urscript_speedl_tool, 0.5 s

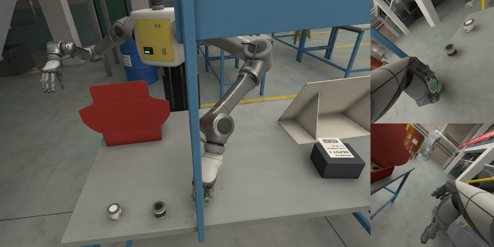R -713 407 1072, 1 97 -26, 3 -26 -97, 104, tips 9 -10 133, 25 110 136, 6 112 135, -12 113 132. L 15 576 469, 0 100 0, 42 0 91, 33, tips 14 -25 134, 26 -75 136, 7 -74 135, -11 -44 65. Base. Camera 1409, -4 54 84, 100 8 0

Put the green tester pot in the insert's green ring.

speedl(in_tool([0.000, 0.000, 0.000, 0.00, 0.00, 0.00]), a=5) # right
rq_move(0) # right
set_thumb([0.000, 0.000, 0.000]) # right
set_index([0.000, 0.000, 0.000]) # right
set_middle([0.000, 0.000, 0.000]) # right
set_ring([0.000, 0.000, 0.000]) # right
speedl(in_tool([0.004, 0.003, -0.064, 0.00, 0.00, 0.00]), a=5) # left
rq_move(212) # left
set_thumb([0.000, -0.001, -0.002]) # left
set_index([0.000, 0.000, 0.000]) # left
set_middle([0.000, 0.000, 0.000]) # left
set_ring([0.000, -0.003, -0.006]) # left
set_base([0.000, 0.000, 0.000])
